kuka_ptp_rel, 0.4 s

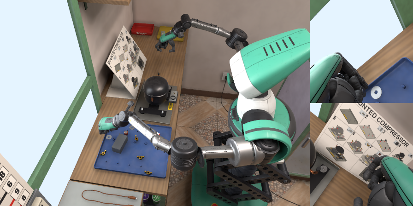R joints 113 90 -81 107 86 -76 17, 494 -433 1037, -1 1 -100, 100 0 -1, 25, tips 16 19 107, 17 74 108, 6 44 74, -10 40 66, -22 39 59. L joints 103 19 -106 63 63 -44 53, 735 58 861, 14 -2 -99, -98 14 -14, 0, tips 21 -44 80, 18 -46 124, 6 -43 74, -10 -40 66, -22 -39 60. Torso joints 190. Base. Camera 393 747 1848, 9 -68 -73, -99 -14 0

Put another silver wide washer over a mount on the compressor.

L: PTP_REL {A1 -3.00, A2 -1.24, A3 -0.40, A4 -2.36, A5 -2.51, A6 1.95, A7 1.58}
